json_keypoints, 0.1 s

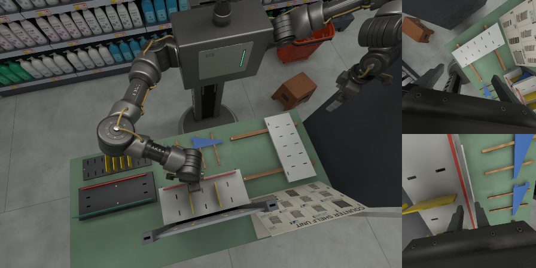R 535 -231 196, 1 0 -100, -100 0 -1, 26. L 381 380 428, 0 0 -100, 71 -70 0, 110. Base. Camera 667 -220 1109, -35 8 -93, 23 97 -1
{"right": {"points": [534.1, -231.6, 315.6, 558.3, -231.5, 195.8, 512.4, -231.4, 195.3]}, "left": {"points": [381.5, 379.7, 547.9, 427.5, 333.7, 427.9, 335.3, 425.3, 427.9]}, "base": [0.0, 0.0, 0.000]}

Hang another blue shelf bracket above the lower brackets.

{"right": {"points": [528.8, -226.1, 356.4, 552.3, -228.1, 236.5, 506.4, -227.6, 236.3]}, "left": {"points": [380.9, 380.0, 547.9, 427.0, 334.0, 427.9, 334.8, 425.6, 427.8]}}
